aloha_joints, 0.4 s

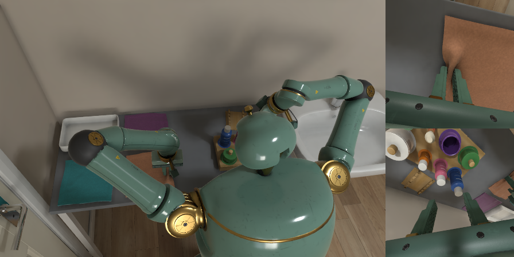R joints 139 43 -74 133 -102 104 -158, 408 -99 221, 32 26 -91, -64 77 0, 48. L joints -18 136 32 142 119 -63 84, 390 225 15, 1 0 -100, 16 99 0, 12. Torso joints 140. Base. Camera -149 337 996, 58 -21 -79, -27 -96 6
[-0.314, 2.373, 0.563, 2.479, 2.086, -1.107, 1.459, 0.11, 2.421, 0.754, -1.292, 2.313, -1.785, 1.819, -2.751, 0.44, 0.140, 0.000, 0.000, 0.000]

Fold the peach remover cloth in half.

[-0.313, 2.374, 0.562, 2.482, 2.083, -1.105, 1.462, 0.07, 2.421, 0.754, -1.292, 2.313, -1.784, 1.819, -2.751, 0.44, 0.140, 0.000, 0.000, 0.000]
